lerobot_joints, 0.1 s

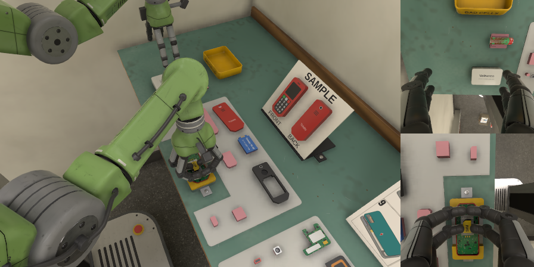R joints -38 -28 63 58 128 123 -6, 360 -33 21, 0 -21 -98, -100 -1 0, 0, tips 18 -8 130, 18 5 130, -18 12 131, -18 -13 131. L joints 26 -22 64 66 52 -137 115, 418 365 105, 0 0 -100, 0 -100 0, 126, tips 18 74 147, 18 -74 147, -18 -74 147, -18 74 147. Torso joints 775. Base. Camera 234 -349 605, 24 57 -79, 91 -41 -1
{"right_j1.pos": -37.7, "right_j2.pos": -28.2, "right_j3.pos": 62.7, "right_j4.pos": 57.5, "right_j5.pos": 127.8, "right_j6.pos": 122.9, "right_j7.pos": -6.1, "right_grip.pos": 0, "right_thumb_x.pos": 18.4, "right_thumb_y.pos": -7.8, "right_thumb_z.pos": 129.8, "right_index_x.pos": 18.4, "right_index_y.pos": 5.5, "right_index_z.pos": 129.9, "right_middle_x.pos": -18.4, "right_middle_y.pos": 12.0, "right_middle_z.pos": 131.1, "right_ring_x.pos": -18.4, "right_ring_y.pos": -13.4, "right_ring_z.pos": 131.0, "left_j1.pos": 26.3, "left_j2.pos": -22.4, "left_j3.pos": 63.7, "left_j4.pos": 66.0, "left_j5.pos": 51.6, "left_j6.pos": -136.8, "left_j7.pos": 115.3, "left_grip.pos": 100, "left_thumb_x.pos": 18.4, "left_thumb_y.pos": 74.0, "left_thumb_z.pos": 146.6, "left_index_x.pos": 18.4, "left_index_y.pos": -74.1, "left_index_z.pos": 146.5, "left_middle_x.pos": -18.4, "left_middle_y.pos": -74.1, "left_middle_z.pos": 146.5, "left_ring_x.pos": -18.4, "left_ring_y.pos": 74.1, "left_ring_z.pos": 146.5, "t1.pos": 775.5, "forward.pos": 0.0, "left.pos": 0.0, "turn_left.pos": 0.0}

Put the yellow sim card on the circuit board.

{"right_j1.pos": -37.7, "right_j2.pos": -28.1, "right_j3.pos": 62.4, "right_j4.pos": 57.5, "right_j5.pos": 128.0, "right_j6.pos": 122.7, "right_j7.pos": -6.0, "right_grip.pos": 0, "right_thumb_x.pos": 18.4, "right_thumb_y.pos": -6.3, "right_thumb_z.pos": 128.9, "right_index_x.pos": 18.4, "right_index_y.pos": 3.5, "right_index_z.pos": 129.0, "right_middle_x.pos": -18.4, "right_middle_y.pos": 8.1, "right_middle_z.pos": 129.2, "right_ring_x.pos": -18.4, "right_ring_y.pos": -9.2, "right_ring_z.pos": 128.7, "left_j1.pos": 26.3, "left_j2.pos": -22.4, "left_j3.pos": 63.7, "left_j4.pos": 66.0, "left_j5.pos": 51.6, "left_j6.pos": -136.8, "left_j7.pos": 115.3, "left_grip.pos": 100, "left_thumb_x.pos": 18.4, "left_thumb_y.pos": 74.0, "left_thumb_z.pos": 146.6, "left_index_x.pos": 18.4, "left_index_y.pos": -74.1, "left_index_z.pos": 146.5, "left_middle_x.pos": -18.4, "left_middle_y.pos": -74.1, "left_middle_z.pos": 146.5, "left_ring_x.pos": -18.4, "left_ring_y.pos": 74.1, "left_ring_z.pos": 146.5, "t1.pos": 775.5, "forward.pos": -0.1, "left.pos": -0.1, "turn_left.pos": 0.0}
